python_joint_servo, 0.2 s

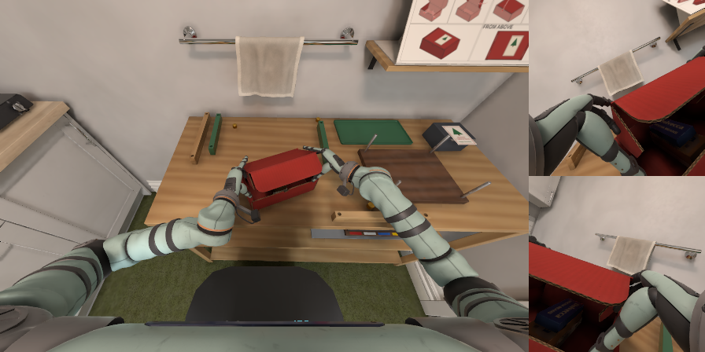R joints 12 40 -18 112 70 -33 17, 486 -148 125, 29 65 -70, 83 20 53, 74, tips 9 -18 100, 16 94 102, 4 43 102. L joints 29 36 -60 131 -3 -91 120, 422 52 130, 56 -34 -75, -83 -17 -54, 78, tips 10 17 101, 20 -102 98, 4 -45 103. Torso joints 286. Base. Head 0 50. Camera 111 0 584, 58 0 -82, 0 -100 0
right.servo_j([0.216, 0.697, -0.306, 1.956, 1.226, -0.572, 0.304])
right.gripper.move(0.074)
right.move_thumb(0.009, -0.018, 0.100)
right.move_index(0.016, 0.094, 0.102)
right.move_middle(0.004, 0.043, 0.102)
left.servo_j([0.498, 0.625, -1.048, 2.284, -0.047, -1.583, 2.086])
left.gripper.move(0.078)
left.move_thumb(0.010, 0.017, 0.101)
left.move_index(0.020, -0.102, 0.098)
left.move_middle(0.004, -0.045, 0.103)
torso.move(0.286)
base.move(0.000, 0.000, 0.000)
head.move(0.002, 0.874)

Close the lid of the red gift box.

right.servo_j([0.224, 0.740, -0.314, 1.965, 1.254, -0.645, 0.372])
right.gripper.move(0.072)
right.move_index(0.017, 0.093, 0.102)
right.move_middle(0.004, 0.043, 0.103)
left.servo_j([0.493, 0.648, -1.069, 2.266, -0.085, -1.515, 2.106])
left.gripper.move(0.079)
left.move_index(0.020, -0.104, 0.097)
left.move_middle(0.004, -0.048, 0.104)
